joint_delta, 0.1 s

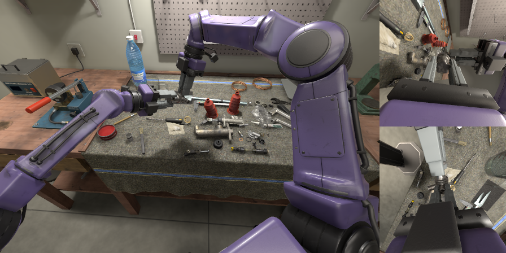R joints 139 24 22 64 137 99 54, 591 -260 1116, -6 33 -94, 98 18 0, 14. L joints 83 9 104 71 -57 -42 -124, 581 -202 1104, 16 -92 -35, -10 -36 93, 33. Torso joints 740. Camera 122 -38 1457, 62 -33 -72, -47 -88 0

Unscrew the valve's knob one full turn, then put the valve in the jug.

R500501500501502498503486 L539507443500566540817467
